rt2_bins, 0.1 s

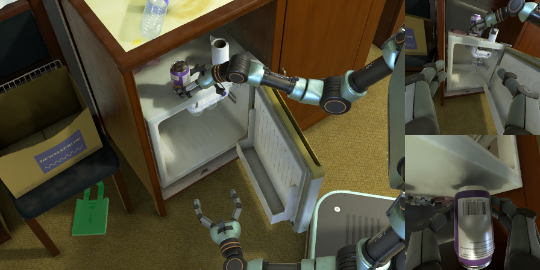R 746 -281 676, 84 -10 -54, 12 99 0, 59, tips 0 -38 145, 12 38 146, -12 38 146. L 560 100 597, 43 -90 -4, -89 -43 14, 97, tips 0 56 147, 12 -58 148, -12 -58 148. Camera 397 785 1937, 15 -56 -82, -98 -20 -5

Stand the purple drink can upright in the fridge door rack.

0 118 137 128 128 129 139 166 128 128 128 128 128 128 128 128 128 131 124 134 128 126 120 73 128 129 128 128 127 128 128 127 128
